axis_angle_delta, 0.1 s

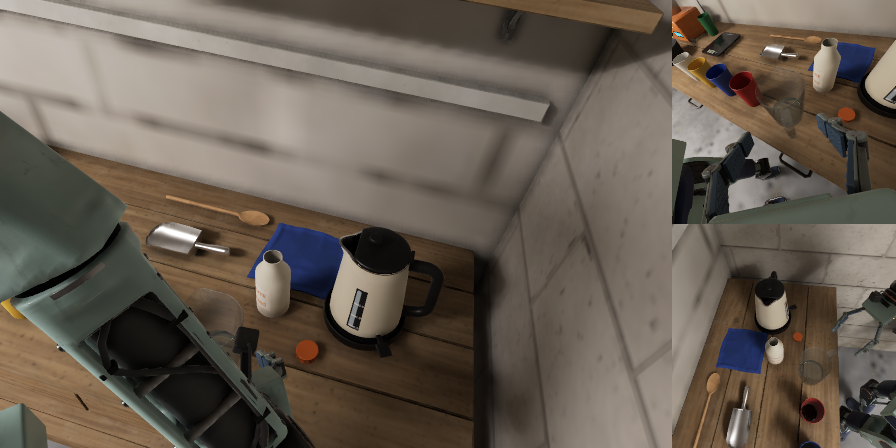R 337 89 183, 4 70 -71, 100 -6 -1, 106. Camera 283 -209 764, 43 59 -68, 86 -51 10

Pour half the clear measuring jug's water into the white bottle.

position: 0.5 1.6 -1.7; rotation: -0.34 -0.26 -0.90 1.7; gripper: 7.0
